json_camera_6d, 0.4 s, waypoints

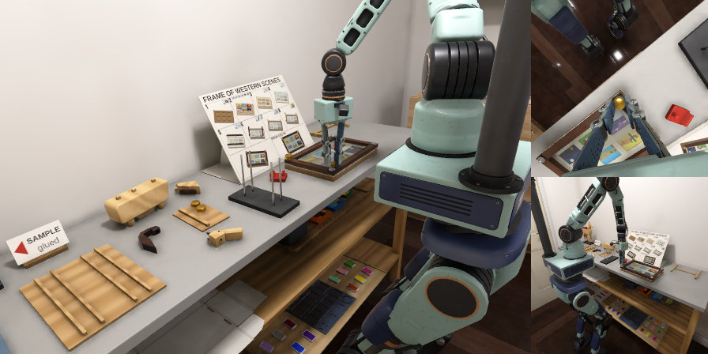R 203 -56 1072, 7 91 41, -91 22 -35, 23. Base. Camera 477, -6 -91 -41
{"arm": {"position": [0.203, -0.056, 1.072], "rotation": [0.414, 0.350, -0.840, -0.908, 0.225, -0.354], "gripper": 0.023}, "base": [0.000, 0.000, 0.000]}

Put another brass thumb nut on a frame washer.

{"arm": {"position": [0.203, -0.050, 1.074], "rotation": [0.415, 0.350, -0.840, -0.908, 0.225, -0.354], "gripper": 0.000}, "base": [0.000, 0.000, 0.000]}
